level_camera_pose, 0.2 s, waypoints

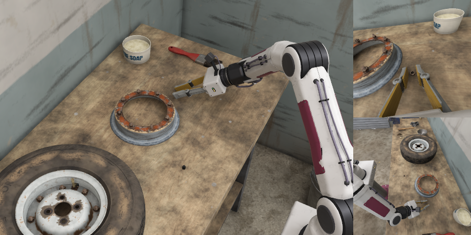R 59 1147 1230, -81 56 18, 22 0 98, 23. Camera 1167, 3 72 69, 100 -4 0
R515787558419556518522500598023

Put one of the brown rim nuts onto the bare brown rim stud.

R515786557419556518522500598008
